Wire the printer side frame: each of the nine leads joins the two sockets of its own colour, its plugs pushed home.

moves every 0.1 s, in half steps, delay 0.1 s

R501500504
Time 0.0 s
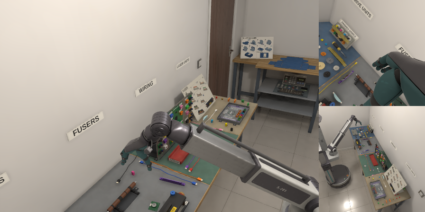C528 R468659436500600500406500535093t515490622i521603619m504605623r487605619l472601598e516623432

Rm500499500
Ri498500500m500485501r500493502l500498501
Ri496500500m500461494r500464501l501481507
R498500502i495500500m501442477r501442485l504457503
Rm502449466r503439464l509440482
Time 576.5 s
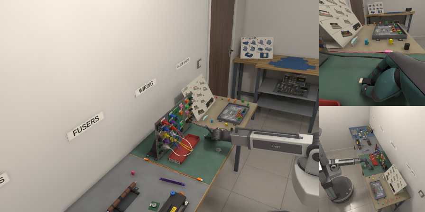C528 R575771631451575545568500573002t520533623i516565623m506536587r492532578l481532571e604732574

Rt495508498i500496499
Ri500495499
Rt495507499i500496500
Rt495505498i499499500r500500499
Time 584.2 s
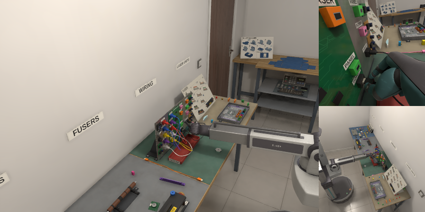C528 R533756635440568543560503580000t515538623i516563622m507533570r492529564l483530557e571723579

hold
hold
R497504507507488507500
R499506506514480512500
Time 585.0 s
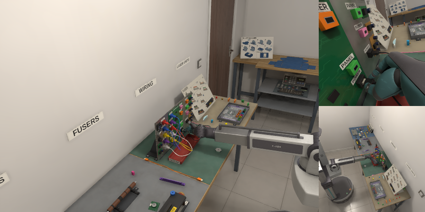C528 R533757635428555542551501586000t515538623i516563622m507533570r492529564l483530557e579729578

R494504503509500517500
R494504503509500515500
R492506501510504512500t504522490
R490506502510506510500
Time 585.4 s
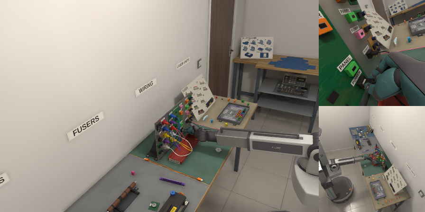C528 R533757635423544545551501586000t515538623i516563622m507533570r492529564l483530557e581735576

R491504504505498505500
R493500507498488500500
R491498508487498498500
R489498504483512497500
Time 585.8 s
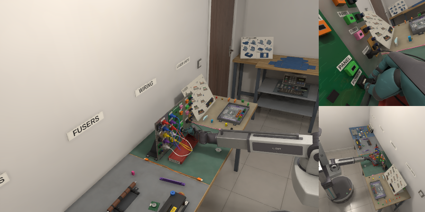C528 R533757635421541545550501587000t515538623i516563622m507533570r492529564l483530557e582736577

R489500504489506496500
R491502508500492498500
R494504509511486504500
R493506507514488508500
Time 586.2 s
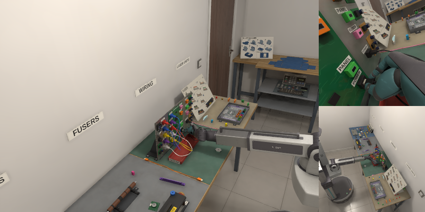C528 R533757635422545543551505586000t514538622i516563622m507533570r492529564l483530557e582733578

R489506504503502506500
R486502502492514501500
R488500502494508499500
R491500504500496498500t507522490i503482495
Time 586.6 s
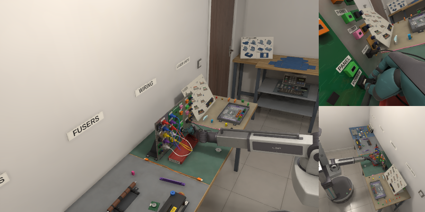C528 R533757635422542546553506585000t514539622i516563622m507533570r492529564l483530557e580734577

R491500506502494498500
hold
hold
hold
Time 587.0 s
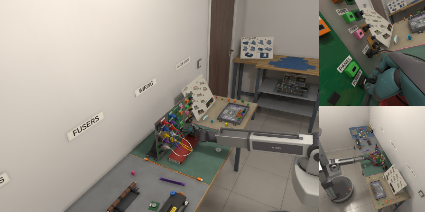C528 R533757635422543545551505586000t515538622i516563622m507533570r492529564l483530557e581734577

R488504502507506503500
R488506502509512506500
R489504504505502505500i503481495
R489500508496490501500
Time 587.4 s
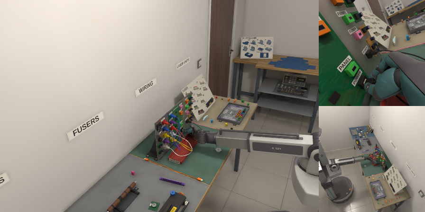C528 R532757635423540550555503583000t516538622i516563622m507533570r492529564l483530557e579736576

R489498508487498498500
R487498506483512497500
R487500504489506496500
R491502508500492498500
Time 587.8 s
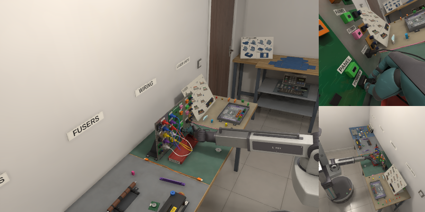C528 R532757635424545548557509582000t515539622i516563622m507533570r492529564l483530557e577732577

R492504510509486504500
R491506508514488508500
R489506504505502505500
R486502502492514501500
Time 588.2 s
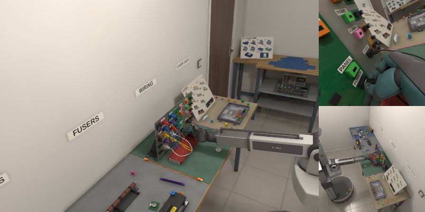C528 R532757635420540545551505586000t516538622i516563622m507533570r492529564l483530557e580735577

R489500504494508499500
R491502506500496498500
R491502506502492498500
hold
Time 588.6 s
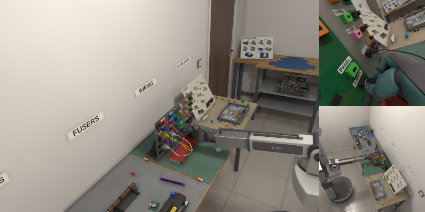C528 R532757635422542547555507583000t515539622i516563622m507533570r492529564l483530557e579733577

hold
R489506504508504501500
R487506504516508501500
R489504506510498500500
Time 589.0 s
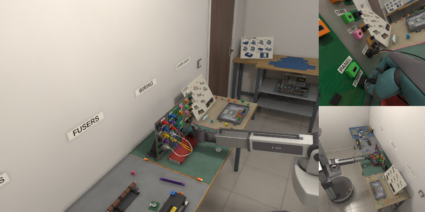C528 R532757635423540550555503583000t516539622i516563622m507533570r492529564l483530557e578736576

R489502508498488500500
R487500508487498498500
R485498507485512497500
R487500506491506496500
